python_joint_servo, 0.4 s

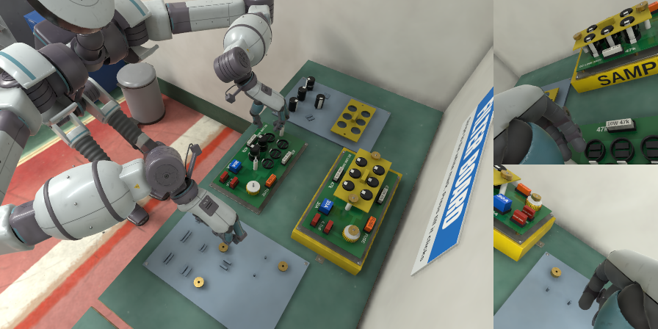R joints 131 55 -86 111 64 -77 59, 792 -215 935, 0 0 -100, 100 -1 0, 34, tips 23 21 139, 23 96 140, 9 54 92. L joints 125 52 -80 125 57 -105 95, 695 198 918, 1 2 -100, -87 -49 -2, 34, tips 21 -31 153, 34 -85 154, 9 -86 155. Torso joints 267. Base. Camera 1031 -477 1721, -31 50 -81, 84 54 2
right.servo_j([2.294, 0.954, -1.495, 1.937, 1.118, -1.337, 1.030])
right.gripper.move(0.034)
right.move_thumb(0.023, 0.021, 0.139)
right.move_index(0.023, 0.096, 0.140)
right.move_middle(0.009, 0.054, 0.092)
left.servo_j([2.190, 0.906, -1.393, 2.186, 0.987, -1.829, 1.661])
left.gripper.move(0.034)
left.move_thumb(0.021, -0.031, 0.153)
left.move_index(0.034, -0.085, 0.154)
left.move_middle(0.009, -0.086, 0.155)
torso.move(0.267)
base.move(0.000, 0.000, 0.000)

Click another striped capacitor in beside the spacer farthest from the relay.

right.servo_j([2.291, 0.953, -1.497, 1.937, 1.115, -1.334, 1.031])
right.move_thumb(0.023, 0.020, 0.139)
right.move_index(0.023, 0.096, 0.141)
right.move_middle(0.009, 0.054, 0.093)
left.servo_j([2.168, 1.103, -1.344, 2.186, 0.996, -1.730, 1.490])
left.gripper.move(0.050)
left.move_thumb(0.021, -0.022, 0.153)
left.move_index(0.033, -0.094, 0.154)
left.move_middle(0.009, -0.094, 0.155)
torso.move(0.269)
